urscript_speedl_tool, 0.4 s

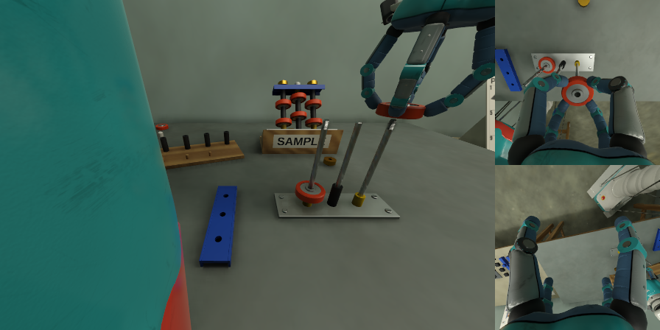R 412 -153 -51, 0 100 0, -53 0 85, 126, tips 0 -73 123, 72 0 123, 0 72 123, -72 0 123. L 197 36 222, 0 100 2, 71 -2 70, 41, tips 0 27 123, 27 0 123, 0 -27 123, -27 0 123. Base. Head 58 30. Camera 215, 0 50 87, 100 0 0

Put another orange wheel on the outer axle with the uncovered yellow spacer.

speedl(in_tool([0.000, 0.000, 0.000, 0.00, 0.00, 0.00]), a=5) # right
rq_move(0) # right
set_thumb([0.000, 0.000, 0.000]) # right
set_index([0.000, 0.000, 0.000]) # right
set_middle([0.000, 0.000, 0.000]) # right
set_ring([0.000, 0.000, 0.000]) # right
speedl(in_tool([0.004, 0.001, 0.010, 0.00, 0.00, 0.00]), a=5) # left
rq_move(202) # left
set_thumb([0.000, 0.000, 0.000]) # left
set_index([0.000, 0.000, 0.000]) # left
set_middle([0.000, 0.000, 0.000]) # left
set_ring([0.000, 0.000, 0.000]) # left
set_base([0.000, 0.000, 0.000])
set_head([0.00, 0.00])
